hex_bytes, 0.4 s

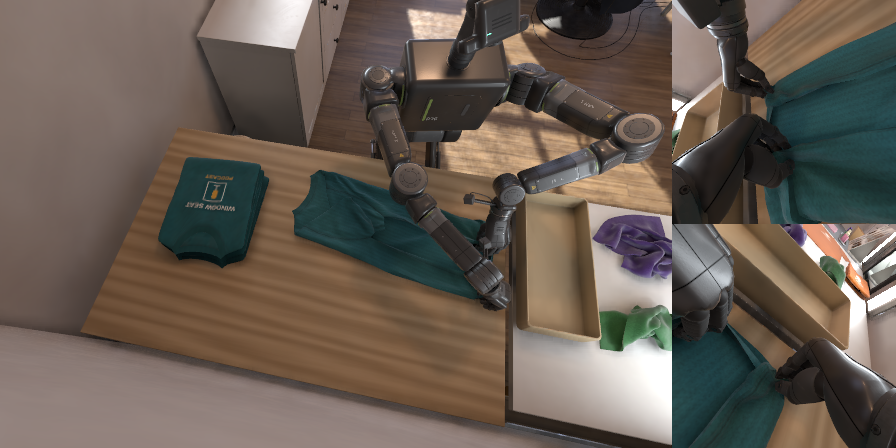R 435 1050 229, -14 99 2, 98 14 -17, 0, tips 14 40 124, 22 51 126, 3 49 127, -13 47 121, -27 49 109. L 450 1042 392, 0 99 14, 0 -14 99, 11, tips 15 -35 123, 21 -61 126, 4 -61 125, -13 -63 123, -29 -65 110. Base. Camera 1070, -1 92 40, 100 1 0

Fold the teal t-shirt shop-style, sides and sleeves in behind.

800800800800800800FFF8008008008008008008008008008008008008008008007F87B37F3800800800A8A8018088047FF7F27FA8017D28037FE7D47FC8037D27F5800800800
